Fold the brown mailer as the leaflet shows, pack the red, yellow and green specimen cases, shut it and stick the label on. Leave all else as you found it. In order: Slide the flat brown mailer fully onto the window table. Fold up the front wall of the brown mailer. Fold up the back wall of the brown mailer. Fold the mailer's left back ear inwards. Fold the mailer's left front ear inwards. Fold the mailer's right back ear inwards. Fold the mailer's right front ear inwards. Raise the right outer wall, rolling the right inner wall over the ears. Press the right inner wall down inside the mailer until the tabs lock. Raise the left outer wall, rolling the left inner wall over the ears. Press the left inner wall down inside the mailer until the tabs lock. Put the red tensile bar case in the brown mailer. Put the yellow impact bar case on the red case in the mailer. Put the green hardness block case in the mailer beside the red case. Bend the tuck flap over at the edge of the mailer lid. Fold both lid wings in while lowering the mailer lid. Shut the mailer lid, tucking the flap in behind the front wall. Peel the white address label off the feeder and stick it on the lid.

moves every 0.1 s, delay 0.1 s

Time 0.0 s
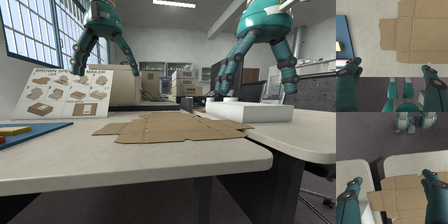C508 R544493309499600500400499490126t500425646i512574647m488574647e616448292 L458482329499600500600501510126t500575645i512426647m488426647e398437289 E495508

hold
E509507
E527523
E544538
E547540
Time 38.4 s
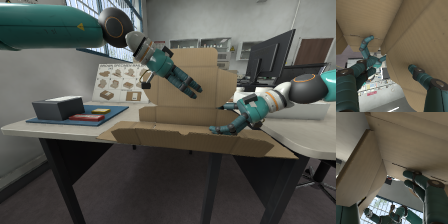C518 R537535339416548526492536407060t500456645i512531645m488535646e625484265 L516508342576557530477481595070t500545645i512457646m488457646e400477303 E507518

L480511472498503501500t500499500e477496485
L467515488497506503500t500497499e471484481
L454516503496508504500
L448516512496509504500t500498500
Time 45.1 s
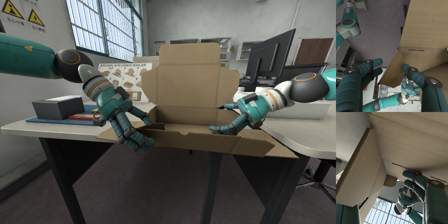C518 R537535339417549527493537408058t500458645i512531645m488535646e626483265 L488536314570571489516499599042t500530646i512472647m488471646e382479287 E507518

L494500503
L477498510
L466496512
L463495511
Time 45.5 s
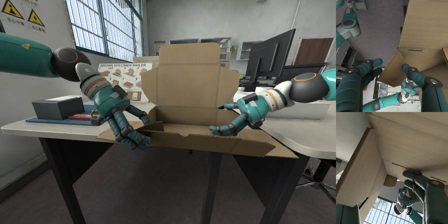C518 R537535339417549526493537408058t500458645i512531645m488535646e626483265 L484535314570571489516499599042t500531646i512472647m488471646e381479287 E507518

L461494509
L458492506
L463489507501500493500
L474485513503501483500
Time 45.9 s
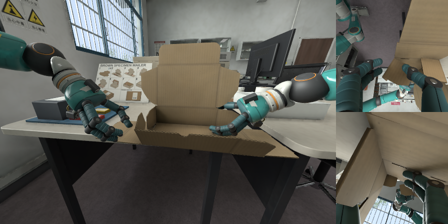C518 R537535339417549527493537408058t500458645i512531645m488535646e626483265 L467531317571570489516499599042t500531646i512472647m488471646e373472277 E507518

L485487513503501483500
L494493508502500491500
hold
hold
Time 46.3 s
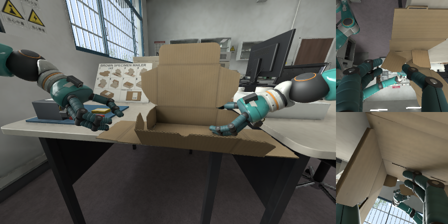C518 R537535339417549527493537408058t500458645i512531645m488535646e626483265 L462526321582556491516493598042t500531646i512472647m488471646e369472271 E507518

hold
R501510500498500499500 L498496504481490499500t500508500i500491500m500491500
R501511501495500500500 L496491507463480498500t500516500i500483500m500483500e502494504
L495489508457477497500t500524500i500476500m500476500
R501510500 L494489509457476497500t500527500i500473500m500473500
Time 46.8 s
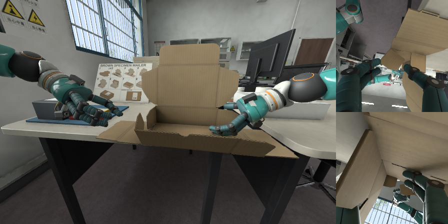C518 R537535339417549525492534406058t500458645i512531645m488535646e625484265 L461524322585552489501520598055t500537646i512465647m488465647e370471272 E507518

R501510499500499499500 L495490508457476497500t500527500i500473500m500474500
L496490507457477497500t500517499m500482499
L498492506457478497500t500509499m500490499
L500495504456479498500
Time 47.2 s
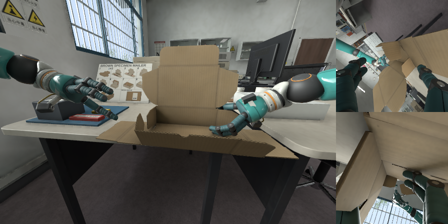C518 R537535340416549523493532406058t500458645i512531645m488535646e625484266 L459519326591541491473575560117t500568646i512433647m488434647e370469271 E507518

L503499502455482497500
L506503499454484496500
L510507497453486496500
L512510495453487495500
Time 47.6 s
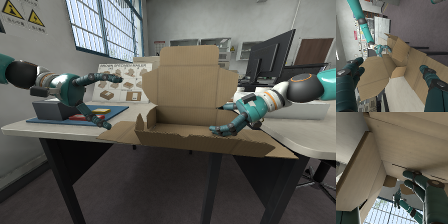C518 R537535340416549523493532406058t500458645i512531645m488535646e625484266 L460518326595531493468594490123t500571645i512430647m488431646e370469272 E507518

L513511493453487495500
L513511493455488495500
L515511494461490495500e504507506
L518510495468492496500e505507507
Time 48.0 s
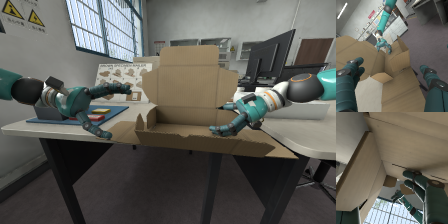C518 R537535340416549523493532406058t500458645i512531645m488535646e625484266 L465521324598520494481571432123t500571645i512430647m488431646e371474274 E507518

L526507497480495498500
L532506500490498500500
L533505504496500500500
L529504508498500500500
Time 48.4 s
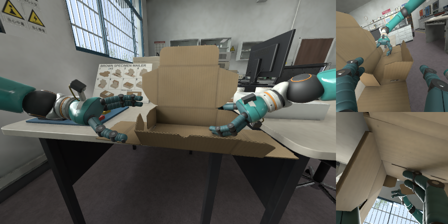C518 R537536340416549523493532406058t500458645i512531645m488535646e625484266 L477525322599514497492537407123t500571645i512430647m488431646e375478278 E507518

L518502514497500501500
L508500519496500501500
L503502517494500501500
L502505512492499502500
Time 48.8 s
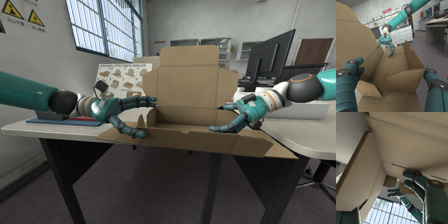C518 R537536340416549523493532406058t500458645i512531645m488535646e625484266 L485526327599514496492532406124t500572645i512430647m488431646e380482285 E507518

L501508506490499502500t500498501
L501509502489500502500
L504509500492500502500t500497501
L508510501m500501501
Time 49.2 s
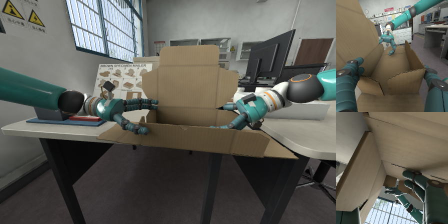C518 R537536340416549524493533406058t500458645i512530645m488535646e625484266 L486527330599515494491519402125t500572645i512430647m488430646e383482288 E507518

L511511503
L511512504494499501500
L507515504491499501500
L502519503489499502500
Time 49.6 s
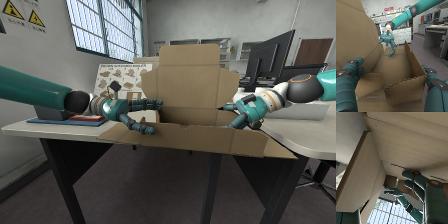C518 R537536340416549523493533406056t500459646i512529644m488535646e625484266 L490528330599515494491519402124t500571645i512430647m488429646e385483290 E507518

L499520503489499503500m500503501
Lm500505502
hold
Lm500506502
